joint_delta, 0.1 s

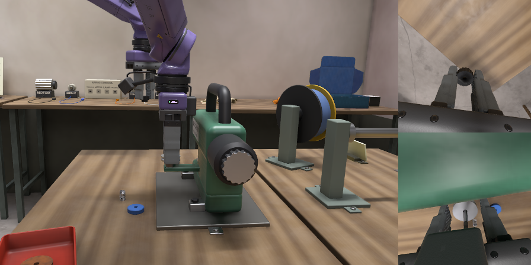R joints 107 15 50 80 -45 -71 94, 551 -79 91, 0 0 -100, -38 -93 0, 48. L joints 122 17 23 67 -12 -74 138, 623 258 176, 0 0 -100, -98 -21 0, 25. Torso joints 775. Base. Camera 273 -668 262, 49 85 -19, 87 -49 3

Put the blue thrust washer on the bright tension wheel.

R505501499511499503507500 L500500500500500500500475 B500500500
